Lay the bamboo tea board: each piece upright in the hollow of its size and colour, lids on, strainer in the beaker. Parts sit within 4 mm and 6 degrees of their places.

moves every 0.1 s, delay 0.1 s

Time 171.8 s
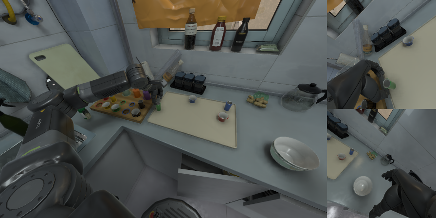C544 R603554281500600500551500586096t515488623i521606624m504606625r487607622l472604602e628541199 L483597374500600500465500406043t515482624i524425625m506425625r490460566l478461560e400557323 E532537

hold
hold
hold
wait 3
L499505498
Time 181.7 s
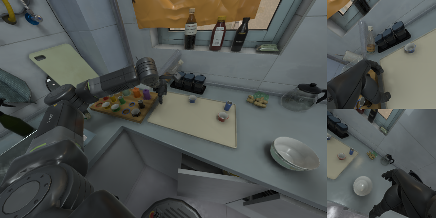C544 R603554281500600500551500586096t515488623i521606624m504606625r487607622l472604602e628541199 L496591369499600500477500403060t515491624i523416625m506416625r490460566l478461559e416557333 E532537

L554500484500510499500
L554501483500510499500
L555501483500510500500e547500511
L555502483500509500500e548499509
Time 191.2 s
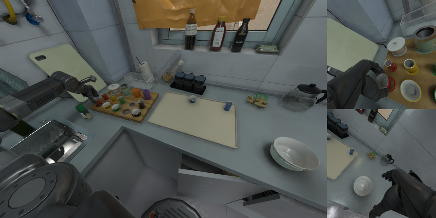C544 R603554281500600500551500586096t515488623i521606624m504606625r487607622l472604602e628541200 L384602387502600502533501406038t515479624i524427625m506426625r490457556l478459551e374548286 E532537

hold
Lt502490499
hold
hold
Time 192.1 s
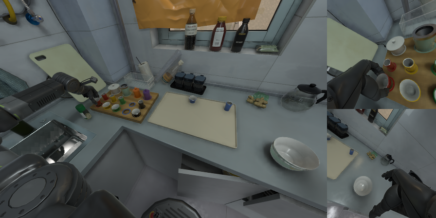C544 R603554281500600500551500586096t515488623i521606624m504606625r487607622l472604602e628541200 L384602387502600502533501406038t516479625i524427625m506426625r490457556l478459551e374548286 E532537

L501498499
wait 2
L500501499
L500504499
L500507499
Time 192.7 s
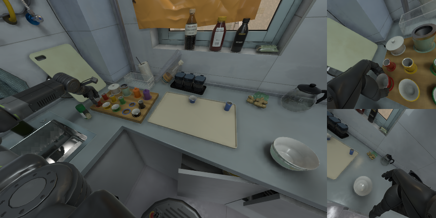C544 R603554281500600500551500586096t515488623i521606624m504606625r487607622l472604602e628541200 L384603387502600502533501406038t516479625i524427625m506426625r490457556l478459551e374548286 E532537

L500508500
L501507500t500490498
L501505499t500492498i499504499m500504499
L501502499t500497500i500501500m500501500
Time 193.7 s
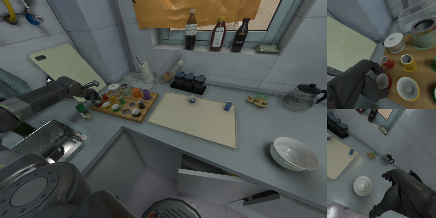C544 R603554281500600500551500586096t515488623i521606624m504606625r487607622l472604602e628541200 L384607387502600502533501406044t515482625i524424625m506423626r490457556l478459551e374548286 E532537

Li500493500r500502506l500502505
Lr500501504
Ll500500502
L501495499r500500502l501500502
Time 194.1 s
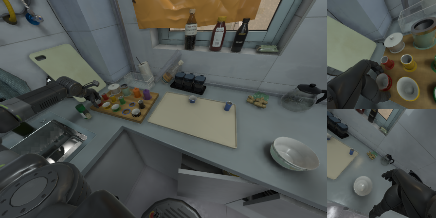C544 R603554281500600500551500586096t515488623i521606624m504606625r487607622l472604602e628541200 L384607387502600502533501406060t515490625i524416625m507416625r490459561l478461556e374548286 E532537

L501489499
L504479499r500500502
L511469500500501500500r500500502l500500502
L524465500500503500500r500500502e501504503
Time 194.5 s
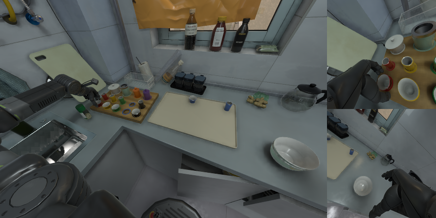C544 R603554281500600500551500586096t515488623i521606624m504606625r487607622l472604602e628541200 L385601387502600502533501406060t515491625i524416625m507416625r490459563l479461558e374548286 E532537

L539469499500505500500r500500502
L551476500500507500500
L557484500500508500500r500501501
L559489500500509500500
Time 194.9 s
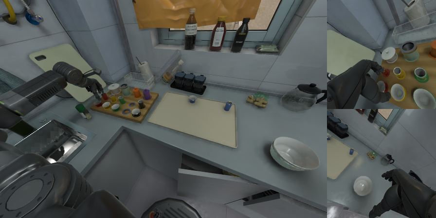C544 R603554281500600500551500586096t515488623i521606624m504606625r487607622l472604602e628541200 L401590387502600502526502403060t515491625i524416625m506416625r490459565l478461559e376549291 E532537

L560492499499510501500
L561494499499510500500
L560496499500510500500
L559498500500510500500
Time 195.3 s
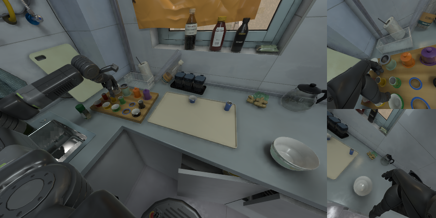C544 R603554281500600500551500586096t515488623i521606624m504606625r487607622l472604602e628541200 L426587387502600501512501401060t515491625i524416625m506416625r490460566l478461559e381551302 E532537

L559498500500511500500
L559498499500511500500
L559498499500511500500
L559499499500511500500e527503529
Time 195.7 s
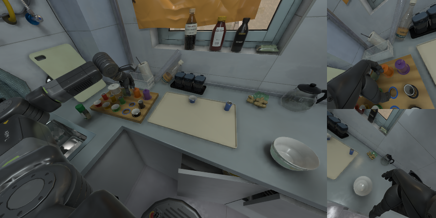C544 R603554281500600500551500586096t515488623i521606624m504606625r487607622l472604602e628541200 L450587388501600501497501400060t515491625i524416625m506416625r490460566l478461559e390554314 E532537

L559499499500511500500
L559498499500511500500
L558498499500511500500
L558498499501511500500
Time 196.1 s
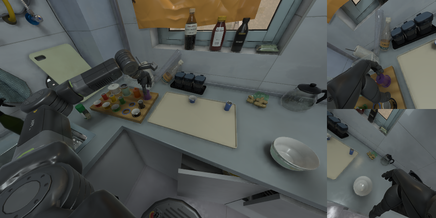C544 R603554281500600500551500586096t515488623i521606624m504606625r487607622l472604602e628541200 L475587388501600500481500402060t515491625i524416625m507416625r490460566l478461559e404555326 E532537

L559499499501511500500
L558500499500510500500e541500521
L559501499500510500500
L558502499500510500500
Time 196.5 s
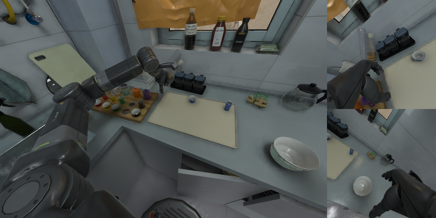C544 R603554281500600500551500586096t515488623i521606624m504606625r487607622l472604602e628541199 L499587388501600500466500406060t515491625i524416625m506416625r490460566l478461559e421556335 E532537

L558504499500510500500
L557508499501509500500
L556513499501508500500
L547519499500506500500
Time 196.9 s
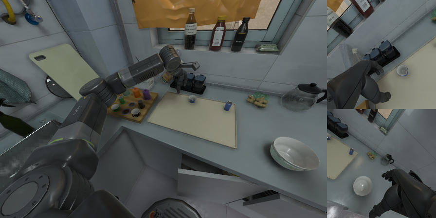C544 R603554281500600500551500586096t515488623i521606624m504606625r487607622l472604602e627541199 L523590388500600500454500411060t515491625i524416625m507416625r490460566l478461559e441558340 E532537

L533522499500504500500e528507501
L518522499501502499500e515507500
L507516499
L500511500
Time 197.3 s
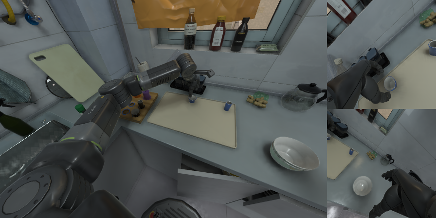C544 R603554281500600500551500586096t515488623i521606624m504606625r487607622l472604602e627541199 L536599388500600500449500414060t515491625i524416625m507416625r490460566l478461559e448561340 E532537

L498505500
L498502500500500500500
hold
hold
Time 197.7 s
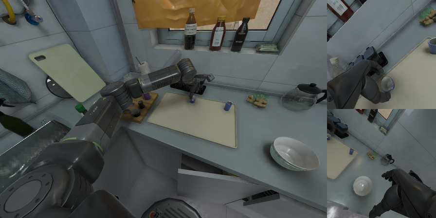C544 R603554281500600500551500586096t515488623i521606624m504606625r487607622l472604602e627541199 L536602388500600500449500414060t515491625i524416625m507416625r490460566l478461559e448562340 E532537

hold
hold
hold
L498499499
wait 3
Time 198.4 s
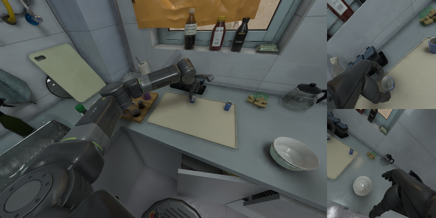C544 R603554281500600500551500586096t515488623i521606624m504606625r487607622l472604602e627541199 L535602388500600500449500414060t515491625i524416625m507416625r490460566l478461559e448562340 E532537

L499505499
L499510499
L499514500
L499513500t500497500i500502500m500503500
L499511499t500496500m500502500
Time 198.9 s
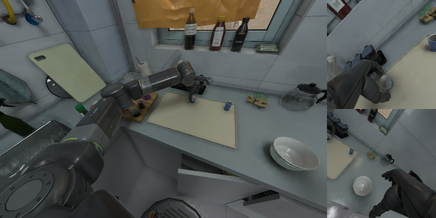C544 R603554281500600500551500586096t515488623i521606624m504606625r487607622l472604602e627541199 L535606388500600500449500414060t515491625i524416625m507416625r490460566l478461559e448565340 E532537

L499507499t500498500m500502500
Lt500497500i500502500m500502500
L499500500t499500500i500501500m500501500
Lt499498500i500502500m500503500
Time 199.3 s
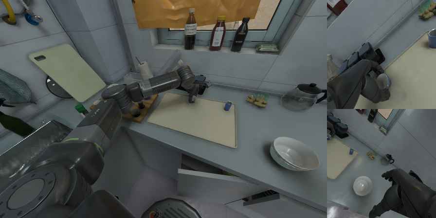C544 R603554281500600500551500586096t515488623i521606624m504606625r487607622l472604602e627541199 L535609388500600500449500414054t515487625i524419625m506419626r490460566l478461559e448566340 E532537

Lt500493500i500507500m500508500
Lt500489500i500512500m500512500
Lt500489500i500512500m500511500
Lt500501500i500502500m500501500
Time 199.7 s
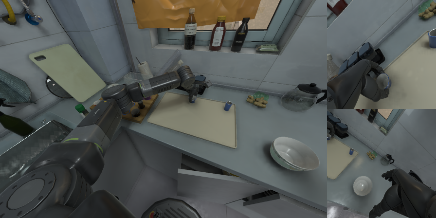C544 R603554281500600500551500586096t515488623i521606624m504606625r487607622l472604602e627541199 L535609388500600500449500414038t515481625i524428626m506428626r490460566l478461559e448566340 E532537

Lt501496499i499501499m500501499
Lt501490498i499502499m500503498r500499498l500500498
Lt501487498i499505499m500505498r500500497l501500497
Lr500500497
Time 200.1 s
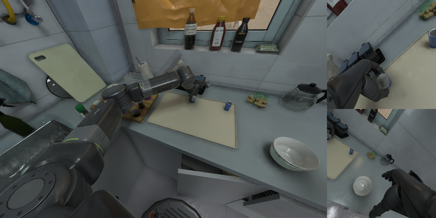C544 R603554281500600500551500586096t515488623i521606624m504606625r487607622l472604602e627541199 L535609388500600500449500414038t515480624i524427625m506428625r490460564l479461557e448566340 E532537

L499495499t500489498i499507499m500507498r500500497l501499497
L499491499r500500497
L499485500r500500497l500499498
L499482499
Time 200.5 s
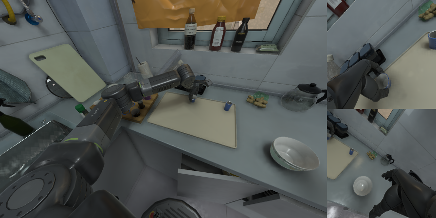C544 R603554281500600500551500586096t515488623i521606624m504606625r487607622l472604602e627541199 L535606388500600500449500414037t515480624i524428625m507428625r490460560l479460554e448564340 E532537

L500483499t501488498r500499497l500500498
L499487499
L499492500
L499496500r499499498l500499499
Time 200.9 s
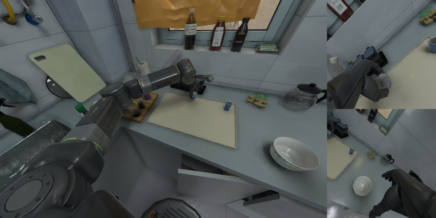C544 R603554281500600500551500586096t515488623i521606624m504606625r487607622l472604602e627541199 L535601388500600500449500414037t515480624i524428625m507428625r490459558l479460552e448562340 E532537

hold
hold
L496494498r500498499l500499499
L490490497500499500500
L477486495500498500500e479492500
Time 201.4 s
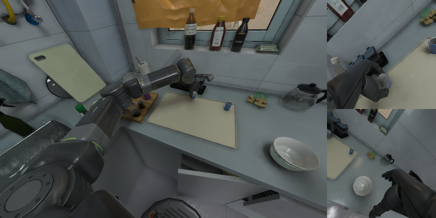C544 R603554281500600500551500586096t515488623i521606624m504606625r487607622l472604602e627541199 L534600388500600500449500414037t515480624i524428625m507428625r490457556l478458551e446562340 E532537

L464486493500496500500
L452486492500495500500
L447488490500494500500
L444490489499494500500
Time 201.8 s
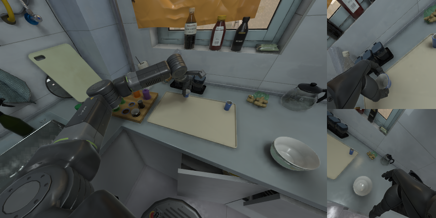C545 R603554281500600500551500586096t515488623i521606624m504606625r487607622l472604602e627541199 L519595385500600501454501411037t515480624i524428625m507428625r490457556l478458551e430559338 E532537

L445492489499493500500
L445493489499493500500
L445494489500493500500e454493478
L444494489500492500500
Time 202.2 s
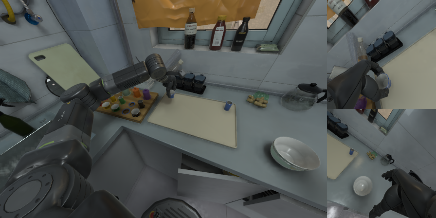C545 R603554281500600500551500586096t515488623i521606624m504606625r487607622l472604602e627540199 L496592380501600500463501407037t515480624i524428625m507428625r490457556l478458551e411558330 E532537

L445494489500492500500
L445495489499492500500
L446495490499493500500
L445495489499493500500
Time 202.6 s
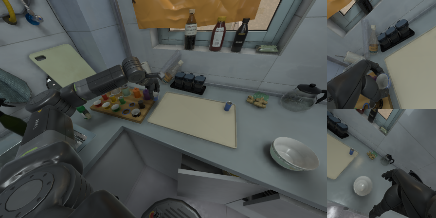C544 R603554281500600500551500586096t515488623i521606624m504606625r487607622l472604602e628541199 L474590376501600500474501403037t515480624i524428625m507428625r490457556l478458551e394555318 E532537

L445495489500493500500
L446497489500493500500
L446502489500493500500
L449509490500494501500
